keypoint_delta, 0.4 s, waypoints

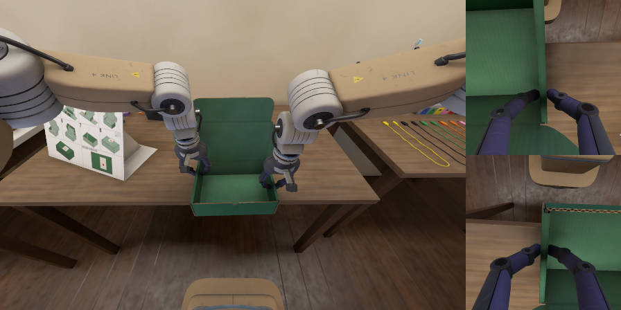R 128 416 286, 0 100 9, -100 0 -3, 4, tips 0 -10 146, 0 11 145. L -120 416 341, 0 100 9, -100 0 -3, 9, tips 0 12 146, 0 -13 147. Base. Head 0 44. Camera 484, 0 70 72, 100 0 0

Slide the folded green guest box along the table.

R500500500495500500504499500t500514494i500479489 L500500500509500500491500499t500490497i500514495
